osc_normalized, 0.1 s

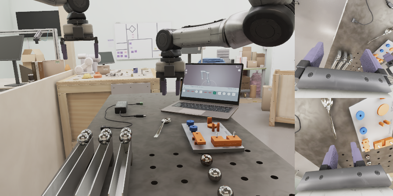R 438 -328 1108, 0 0 -100, -44 -90 0, 35. L 542 -34 1242, 0 0 -100, 0 -100 0, 94. Base. Camera -298 -71 1262, 95 -22 -22, -23 -97 -4

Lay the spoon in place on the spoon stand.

[0.049, 0.065, -0.111, 0.001, 0.009, -0.051, 0.32, 0.000, 0.000, 0.000, 0.000, 0.000, 0.000, -1.00, 0.000, 0.000, 0.000]
